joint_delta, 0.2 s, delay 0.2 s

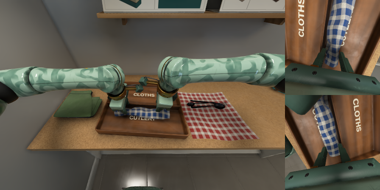R joints 110 30 -95 119 112 -98 34, 464 -73 920, 21 8 -98, 97 -10 20, 35. L joints 102 33 -92 116 107 -98 19, 477 83 888, 19 -9 -98, -98 10 -20, 42. Torso joints 231. Base. Head 0 46. Camera 194 0 1266, 70 0 -72, 0 -100 0

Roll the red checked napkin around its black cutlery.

R534526501488584467458507 L570514493490619449512503 B500500500
